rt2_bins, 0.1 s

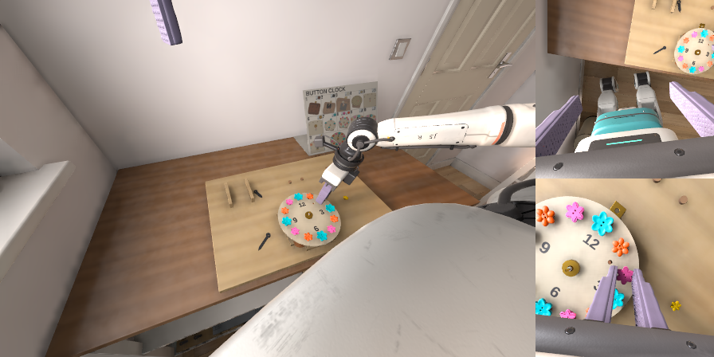R 335 -431 76, 15 3 -99, 19 -98 0, 22. L 340 -30 531, 0 0 -100, 0 -100 0, 128. Base. Camera 136 -49 543, 57 -43 -70, -60 -80 0

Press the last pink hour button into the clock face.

0 128 128 125 128 128 128 228 128 128 128 128 128 128 0 128 128 128
